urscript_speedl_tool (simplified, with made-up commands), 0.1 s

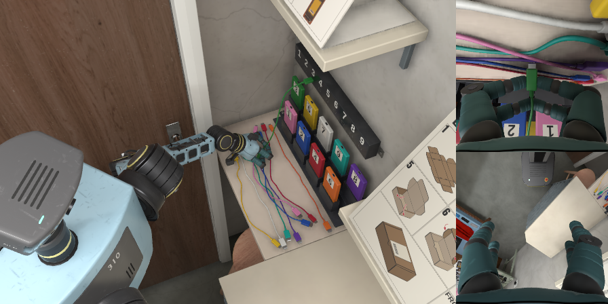R -129 675 122, 0 100 0, 49 0 87, 112, tips 19 -66 131, 19 66 131, -19 66 131, -19 -66 131. L 56 1215 905, 67 69 26, -38 2 93, 6, tips 19 11 108, 19 -11 108, -19 -5 107, -19 5 106. Base. Camera 1240, -5 80 60, 100 6 0

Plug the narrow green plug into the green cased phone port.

right: speedl(in_tool([0.000, 0.000, 0.000, 0.00, 0.00, 0.00]), a=5)
right: rq_move(0)
right: set_thumb([0.000, 0.000, 0.000])
right: set_index([0.000, 0.000, 0.000])
right: set_middle([0.000, 0.000, 0.000])
right: set_ring([0.000, 0.000, 0.000])
left: speedl(in_tool([-0.055, -0.002, -0.054, 0.00, 0.00, 0.00]), a=5)
left: rq_move(255)
left: set_thumb([0.000, 0.000, 0.000])
left: set_index([0.000, 0.000, 0.000])
left: set_middle([0.000, 0.000, 0.000])
left: set_ring([0.000, 0.000, 0.000])
set_base([0.000, 0.000, 0.00])
